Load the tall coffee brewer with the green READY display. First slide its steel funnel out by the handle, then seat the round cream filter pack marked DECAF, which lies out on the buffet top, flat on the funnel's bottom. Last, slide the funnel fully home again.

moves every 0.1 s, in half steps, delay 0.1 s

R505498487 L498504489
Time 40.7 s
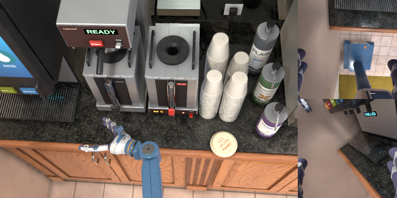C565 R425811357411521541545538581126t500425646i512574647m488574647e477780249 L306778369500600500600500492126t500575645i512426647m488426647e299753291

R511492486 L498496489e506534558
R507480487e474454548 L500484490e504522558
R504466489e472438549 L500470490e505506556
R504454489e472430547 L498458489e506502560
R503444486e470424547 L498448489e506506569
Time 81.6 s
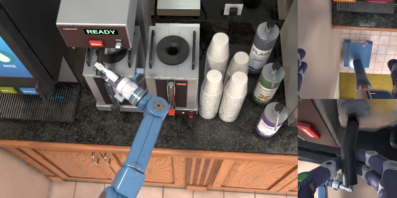C565 R440747393423483562500596526011t500486644i512517647m488511645e457748276 L305757369500600500600500492126t500575645i512426647m488426647e299732290

Ri500477490m500491497
R514502503
R515502505
R515502505
R513502505
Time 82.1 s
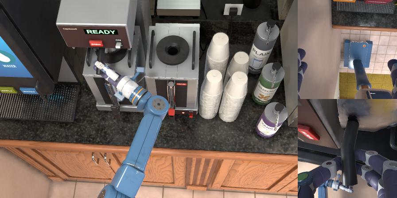C565 R440747394423483562500596526011t500486644i512517647m488511645e457748277 L305757369500600500600500492126t500575645i512426647m488426647e299732290

R515502507
hold
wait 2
R508504502500502500500
hold
hold
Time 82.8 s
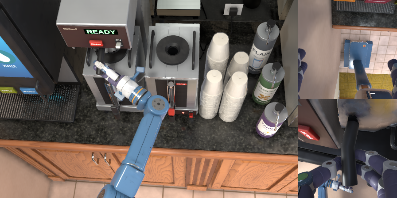C565 R440747394423483561500596527010t500487644i512517647m488510645e456748278 L305756368500600500600500492126t500575645i512426647m488426647e299732290

Ri500477490m500494497
R505502497
hold
hold
hold
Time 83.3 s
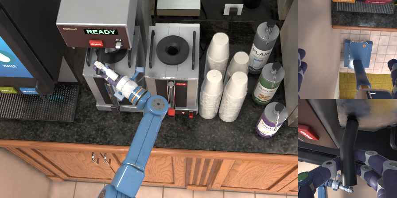C565 R440748394423483561500596526010t500486644i512517646m488509645e456748277 L306757369500600500600500492126t500575645i512426647m488426647e299732290

hold
R503500495
hold
hold
hold
R507500497t500512495i500486495m500498499
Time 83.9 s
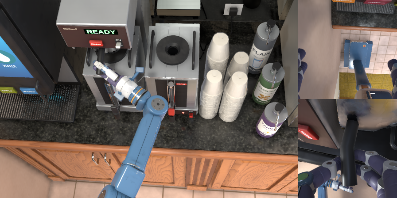C565 R440748394423483562500596526009t500487644i512517646m488509644e456747277 L306757369500600500600500492126t500575645i512426647m488426647e299732290

R514500501t500502499i500497499m500499500
R518502504500504502500t500498500i500502500m500502500
Rt500496500i500503500m500504500
R516502501t500492500i500507500m500510500
Rt500479500i500520500m500524501
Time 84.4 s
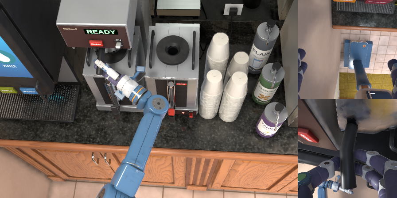C565 R441748395424483562500596526018t500481645i512519646m488513645e456748278 L305757369500600500600500492126t500575645i512426647m488426647e299732290

Rt500469499i500523500m500532501
Rt500476499m500523501
Rt500490500
Rt500501500m500503500
hold
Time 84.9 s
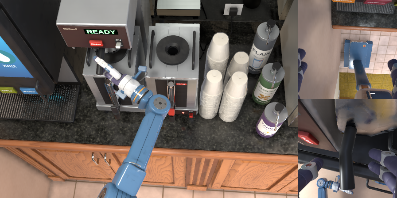C565 R441748395424483562500596526072t500453645i512542646m488543646e457749278 L306757369500600500600500492126t500575645i512426647m488426647e299732290

hold
hold
hold
hold
hold
